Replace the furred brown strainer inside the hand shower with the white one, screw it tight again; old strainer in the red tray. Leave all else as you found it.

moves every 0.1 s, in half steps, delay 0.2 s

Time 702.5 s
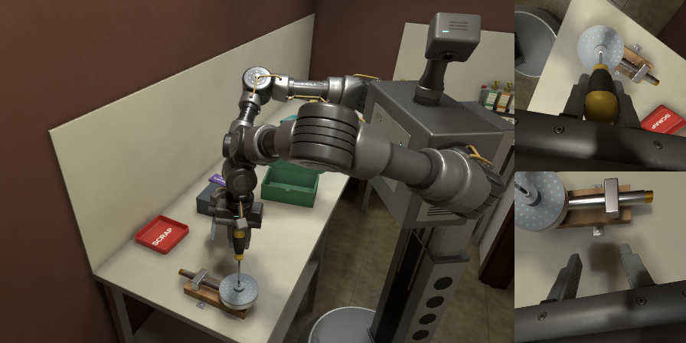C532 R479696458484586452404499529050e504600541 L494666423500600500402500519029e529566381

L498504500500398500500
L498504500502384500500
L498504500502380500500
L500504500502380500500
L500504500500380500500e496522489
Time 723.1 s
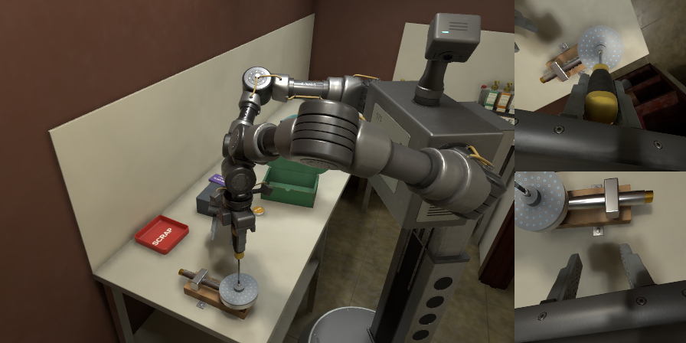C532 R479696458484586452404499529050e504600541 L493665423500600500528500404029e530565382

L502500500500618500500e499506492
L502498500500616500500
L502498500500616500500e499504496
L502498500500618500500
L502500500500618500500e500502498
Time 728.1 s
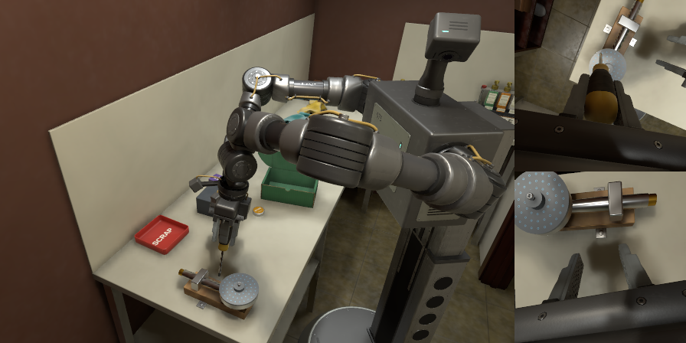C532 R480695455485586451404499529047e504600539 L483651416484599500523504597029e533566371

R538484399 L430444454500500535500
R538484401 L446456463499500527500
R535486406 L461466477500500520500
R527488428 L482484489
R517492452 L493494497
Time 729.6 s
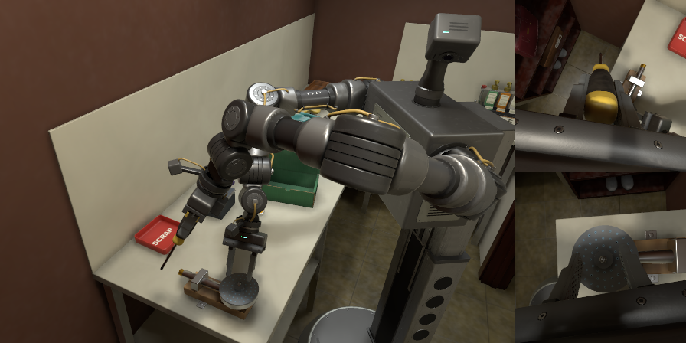C532 R493695421485586452404499529047e507603509 L464636403453588500521511597029e539562362

R500536500
R500520500
hold
hold
R502500500500500500460
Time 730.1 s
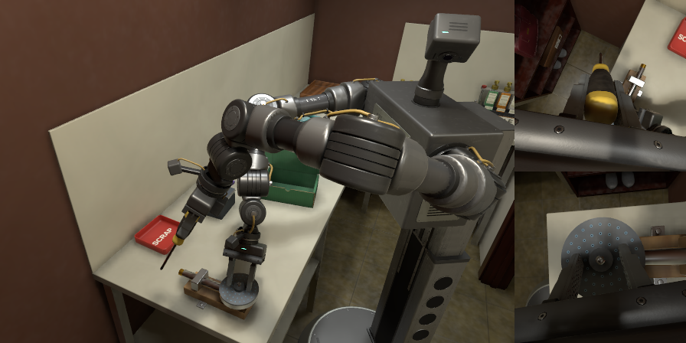C532 R493704421485586452404499529047e507611507 L464636403453589500521511597029e539562362

R502500500500500500460
R502500500500500500460
R500498500500500500467
hold
hold
hold
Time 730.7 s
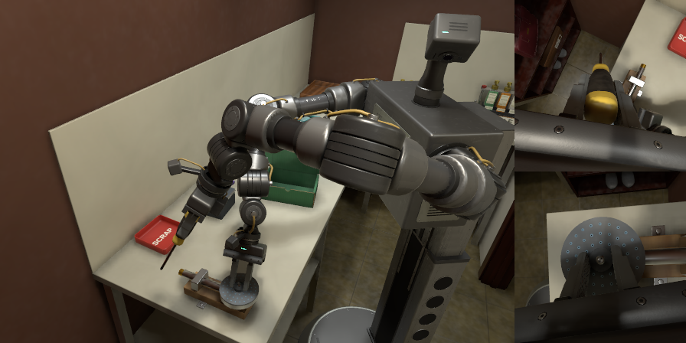C532 R493704421485586452404499529029e507611507 L464636403453589500521511597029e539562362

R500496502
R500492502
R500490500
R500492500
R500494500
R500494500
R500494500
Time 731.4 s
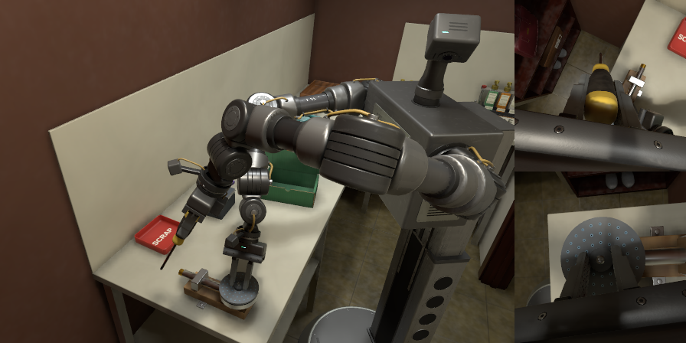C532 R493703421485586452404499529029e507610508 L464636403453589500521511597029e539562362

hold
hold
hold
R502482502e500478498
R505464507500504500500e497466507
R519450523500512500500e494458523 Le500500500
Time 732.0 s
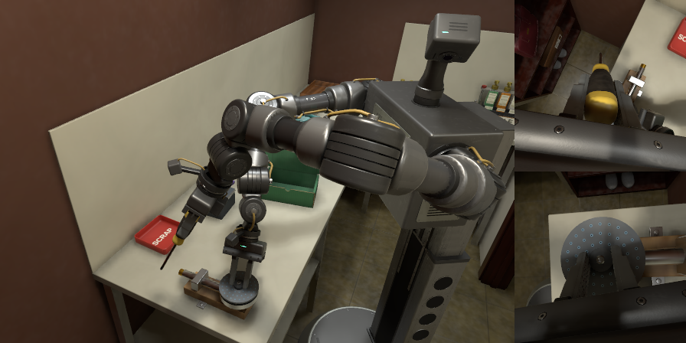C532 R493702421485586452404499529029e507609508 L464636403453589500521511597029e539562362

R533450545500520500500e491462538
R546452563500528500500e493456540
R552456574500534500500e495456540
R560472580500538498500e497468527
R560488580500538498500e498478513
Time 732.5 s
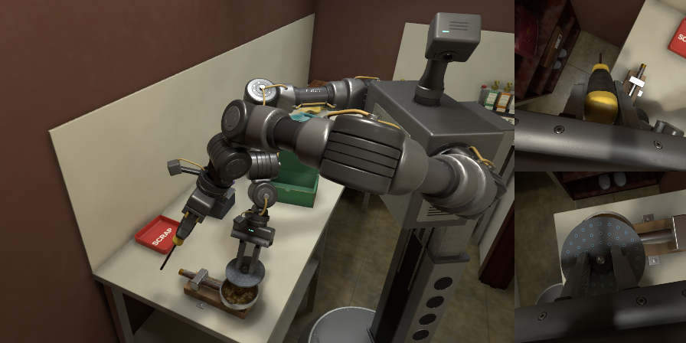C532 R498691428479586454409499541029e506599514 L464636403453588500521511597029e539562362

R552530572502534500500e499512496
R541564555502526500500e499542486
R527588536502518500500
R516590519500510500500
R508580511
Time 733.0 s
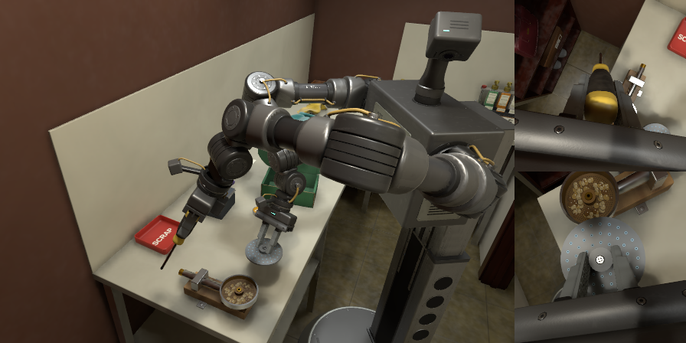C532 R511693446467586462424499565029e505599517 L464635403453588500521511597029e539562362

R505568507500502500500
R503552506500502500500
R502542502
R502538502
R500534500
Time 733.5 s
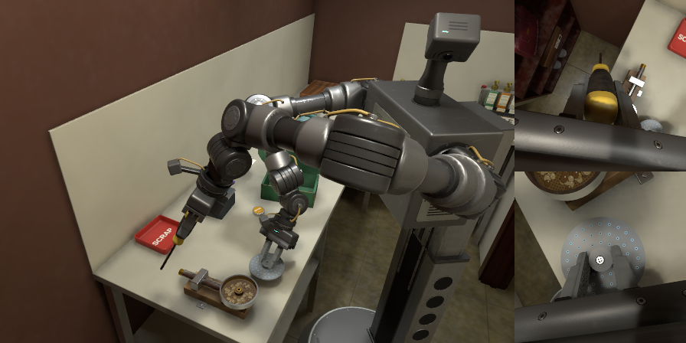C532 R513712449465586464427499569029e505615517 L464636403453589500521511597029e539562362

R500530500
R500526500
R500516502e504522509
R500506502
hold
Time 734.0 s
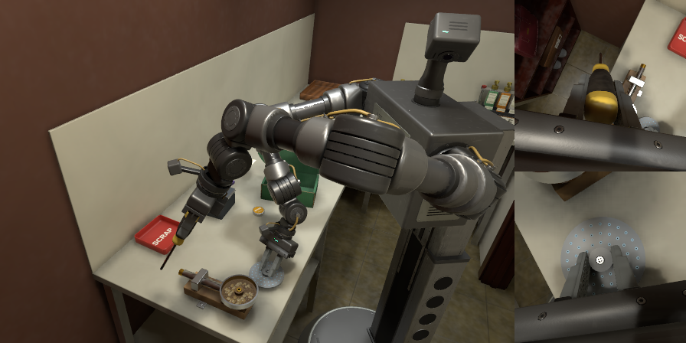C532 R513720449465586464427499569029e507623518 L464636403453589500521511597029e539562362

hold
R502500500500500500517
hold
hold
R500500500
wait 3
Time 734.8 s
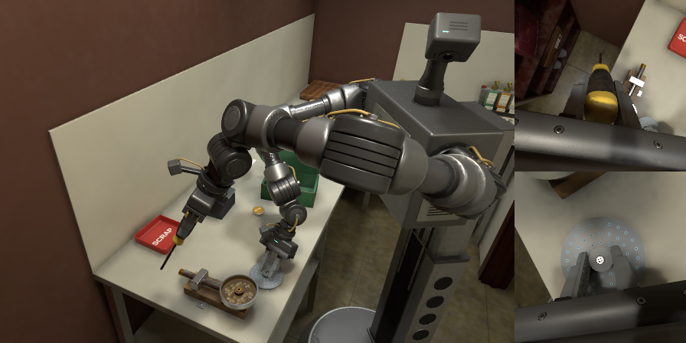C532 R513721449464586464427499569029e507625519 L464636403453589500521511597029e539562362

hold
R500496500
R500482500
R500464500
R500446498
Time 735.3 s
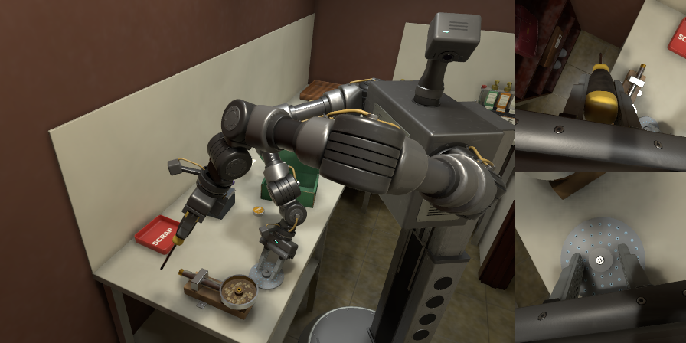C532 R513721449465586464427499569046e507624519 L464636403453589500521511597029e539562362

R497434494500498500496
R486426480498492500500
R476424468496484503500e493434503
R463428452494476503500
R456436439494470503500
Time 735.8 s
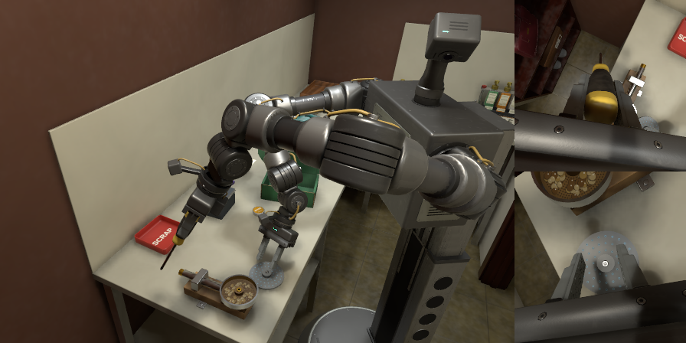C532 R512706447466586462425500566042e505614519 L464636403453588500521511597029e539562362

R448452428493466503500
R448470426493466505500
R448486428491466506500
R451496434493468503500
R460502449493474503500
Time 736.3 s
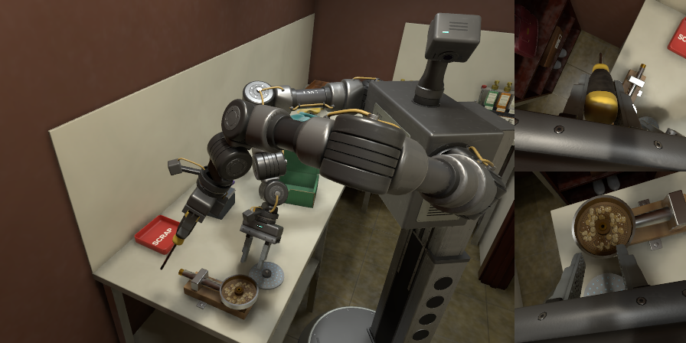C532 R500694431474582450411499545042e504605520 L464636403453588500521511597029e539562362

R475504464494482503500
R488504482
hold
R500500500500500500500
hold
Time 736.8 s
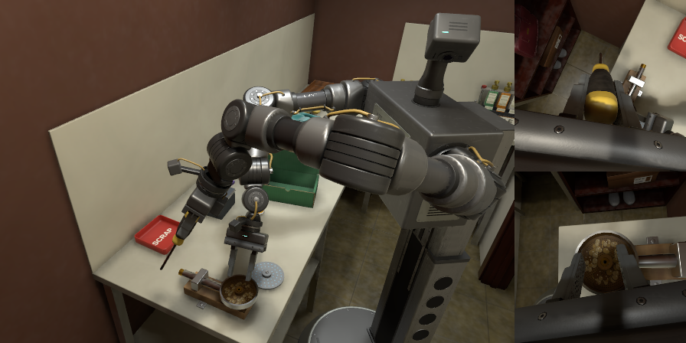C532 R493694421482580442404499529042e505608516 L464636403453589500521511597029e539562362

hold
R500520502
R500540502e503526493
R500554502e504536491
R500552500e505534493
R502548500
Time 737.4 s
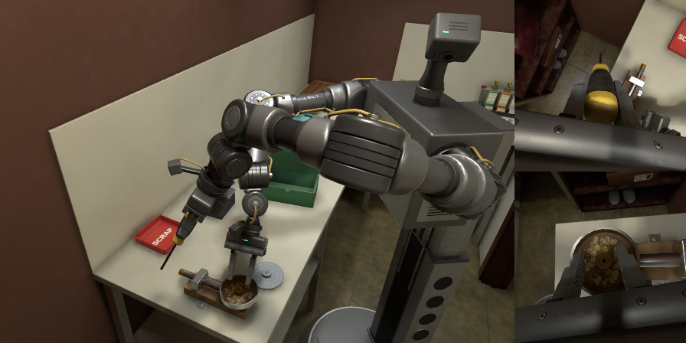C532 R493699421482580442404499529042e505611516 L464636403453588500521511597029e539562362

R502536500
R500520500
hold
hold
R500498500500500500476
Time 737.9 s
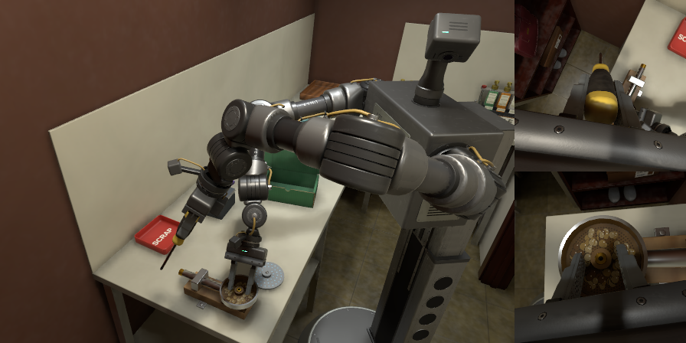C532 R493708421482580442404499529042e506618514 L464636403453589500521511597029e539562362

hold
hold
hold
hold
hold
hold
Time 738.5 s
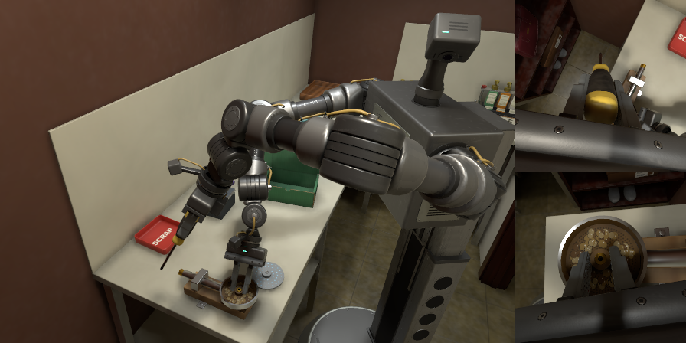C532 R493708421482580442404499529025e506618514 L464636403453589500521511597029e539562362

hold
R500484502500500500504
R500468502
R496454503500502500500
R493450507500504500500
R478448522500508500500
R461454540500514500500
R440460558500522498500
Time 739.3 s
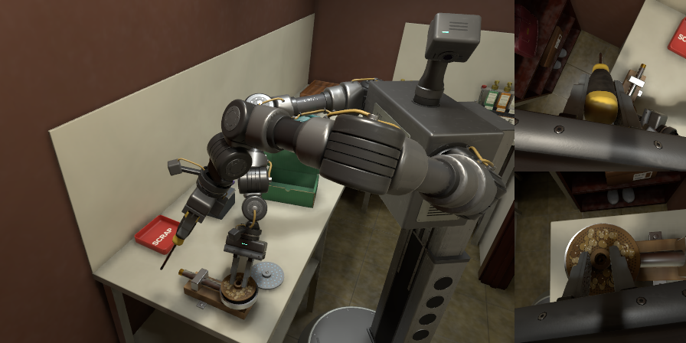C532 R492700422481580443405499530025e505612516 L464636403453589500521511597029e539562362

R427464569500528500500
R419474578500530500500
R416482583500532500500
R414492585500534500500e497488547
R412498586500534500500
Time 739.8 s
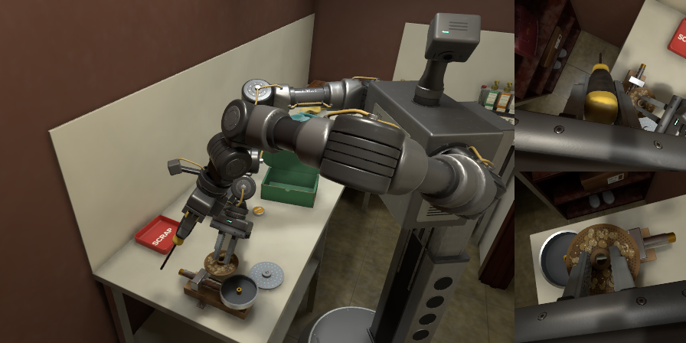C532 R478691436471580447412500548025e504605527 L464636403453589500521511597029e539562362

R412508586500534500500
R412516586500534500500
R415524587500534502500
R416528585500532502500
R418534585500532500500
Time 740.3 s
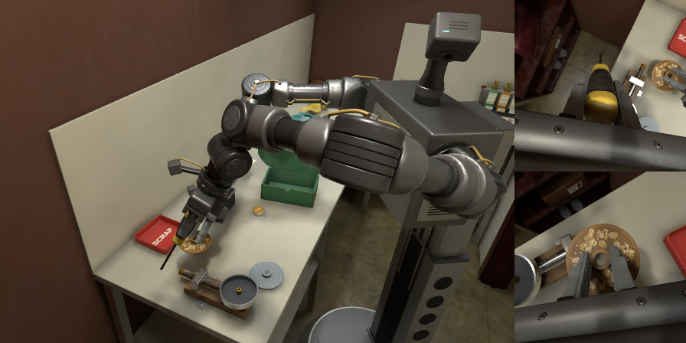C532 R456691457458580457429500571025e504605538 L464636403453588500521511597029e539562362

R418538585500534500500
R419542580500532500500
R421544578502532502500
R425546575502530502500
R432544570500528502500
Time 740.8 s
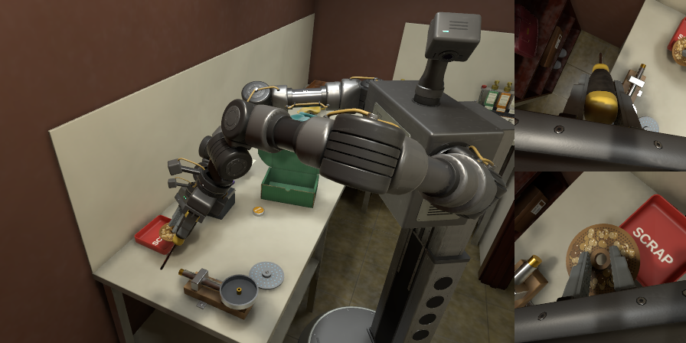C532 R435700477448580470451500587025e504613541 L464636403453588500521511597029e539562362

R446538557500522500500
R463526542500516500500
R480514522
hold
hold
